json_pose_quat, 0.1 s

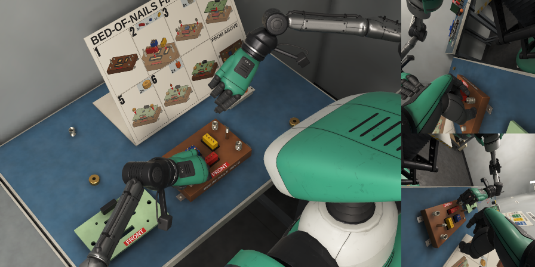R 463 -159 142, 41 19 -89, -35 94 4, 21, tips 15 22 124, 15 73 125, 6 43 74, -10 40 66, -21 39 59. L 410 9 46, 35 -25 -90, 52 86 -4, 20, tips 15 -23 124, 15 -71 125, 7 -45 72, -10 -40 65, -21 -38 58. Camera -102 498 1156, 42 -43 -80, -73 -68 -1
{"right": {"position": [0.463, -0.159, 0.142], "rotation": [0.225, -0.169, 0.958, 0.062], "gripper": 0.021, "thumb": [0.015, 0.022, 0.124], "index": [0.015, 0.073, 0.125], "middle": [0.006, 0.043, 0.074], "ring": [-0.010, 0.040, 0.066], "little": [-0.021, 0.039, 0.059]}, "left": {"position": [0.410, 0.009, 0.046], "rotation": [0.208, 0.257, 0.941, -0.076], "gripper": 0.020, "thumb": [0.015, -0.023, 0.124], "index": [0.015, -0.071, 0.125], "middle": [0.007, -0.045, 0.072], "ring": [-0.010, -0.040, 0.065], "little": [-0.021, -0.038, 0.058]}}

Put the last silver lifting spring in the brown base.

{"right": {"position": [0.463, -0.159, 0.141], "index": [0.015, 0.072, 0.125], "ring": [-0.010, 0.041, 0.065]}, "left": {"position": [0.410, 0.010, 0.052], "ring": [-0.010, -0.040, 0.066], "little": [-0.021, -0.039, 0.059]}}
